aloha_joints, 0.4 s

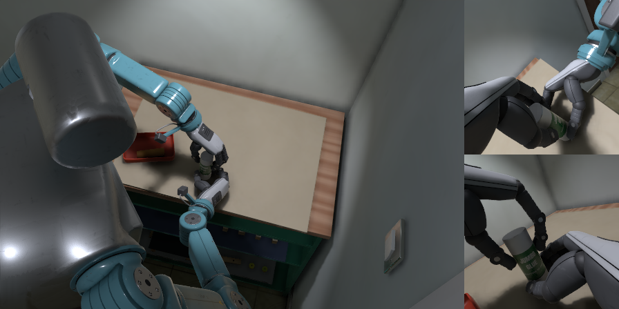R joints 46 14 -95 81 132 35 -6, 446 130 28, 12 90 -42, 99 -13 -1, 27, tips 16 25 124, 22 66 125, 5 69 125. L joints 51 49 -68 116 44 -52 18, 446 129 80, 0 0 -100, -68 74 0, 32, tips 16 -22 125, 24 -69 126, 7 -68 126. Torso joints 242. Base. Camera 56 -473 1201, 34 44 -83, 87 -49 10
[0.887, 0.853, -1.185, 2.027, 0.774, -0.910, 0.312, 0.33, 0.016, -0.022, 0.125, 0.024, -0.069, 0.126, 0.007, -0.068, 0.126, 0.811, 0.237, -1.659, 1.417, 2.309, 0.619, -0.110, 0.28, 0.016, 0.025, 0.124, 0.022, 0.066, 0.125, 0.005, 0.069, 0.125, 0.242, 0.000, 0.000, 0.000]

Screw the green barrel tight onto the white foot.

[0.947, 0.861, -1.230, 1.972, 0.951, -0.848, 0.077, 0.28, 0.016, -0.026, 0.124, 0.024, -0.063, 0.126, 0.006, -0.064, 0.124, 0.827, 0.249, -1.658, 1.400, 2.264, 0.543, -0.072, 0.13, 0.019, 0.058, 0.112, 0.020, 0.045, 0.117, 0.005, 0.058, 0.121, 0.242, 0.000, 0.000, 0.000]
